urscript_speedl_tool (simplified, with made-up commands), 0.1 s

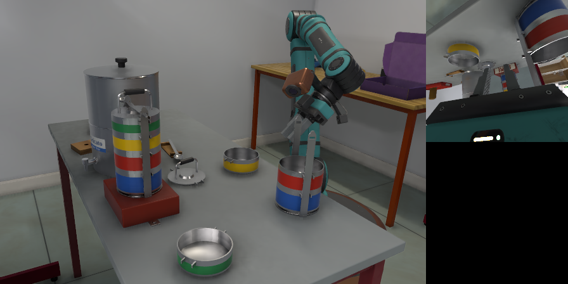R 218 338 988, -66 73 -20, 28 -1 -96, 30. Camera 481, 1 34 94, 100 -2 0

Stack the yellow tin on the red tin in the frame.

speedl(in_tool([-0.084, -0.097, 0.179, 0.36, 0.00, 0.34]), a=5)
rq_move(186)
